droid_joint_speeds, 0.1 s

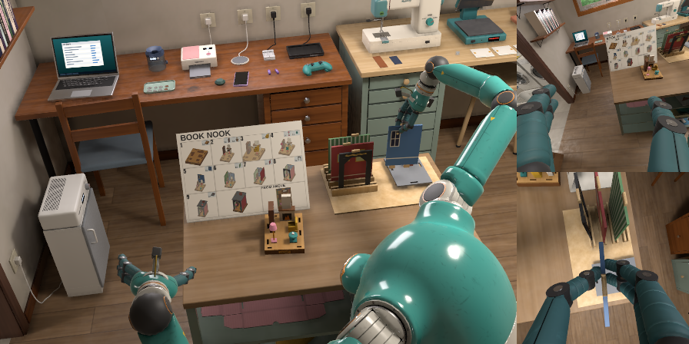R joints 66 130 -71 83 -42 72 -154, 311 -644 1101, 34 16 -93, 53 -84 5, 0, tips 0 -8 145, 12 8 147, -12 9 146. L joints 38 78 27 99 -68 82 -124, 463 361 1271, 62 -66 -42, -78 -56 -26, 126, tips 0 75 145, 12 -74 147, -12 -74 147. Torso joints 470. Base. Camera -247 941 2152, 47 -65 -59, -83 -55 -7

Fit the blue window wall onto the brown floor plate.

[-0.06, 0.23, 0.17, 0.74, -0.06, -0.33, 0.46, 1.00, 0.000, 0.000, 0.000, 0.000, 0.000, 0.000, 0.000, 0.000, 0.000, 0.02, 0.00, -0.02, -0.01, 0.00, -0.01, 0.00, 0.00, 0.000, 0.000, 0.000, 0.000, 0.000, 0.000, 0.000, 0.000, 0.000, 0.000, 0.000, 0.000, 0.00]
